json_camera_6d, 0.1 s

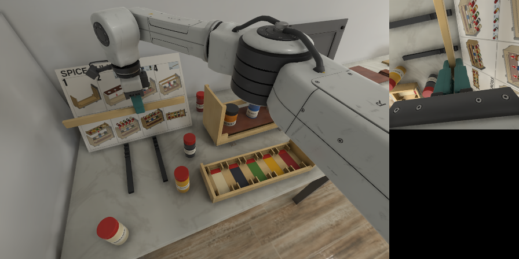R -180 -71 518, -2 67 74, -35 -70 62, 9. Base. Head -20 46. Camera 501, 0 -69 -72
{"arm": {"position": [-0.180, -0.071, 0.518], "rotation": [-0.936, 0.248, -0.248, -0.350, -0.702, 0.620], "gripper": 0.009}, "base": [0.000, 0.000, 0.000], "head": [-0.349, 0.803]}

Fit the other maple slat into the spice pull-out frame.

{"arm": {"position": [-0.148, -0.109, 0.486], "rotation": [-0.936, 0.247, -0.249, -0.350, -0.714, 0.606], "gripper": 0.000}, "base": [0.000, 0.000, 0.000], "head": [-0.350, 0.804]}
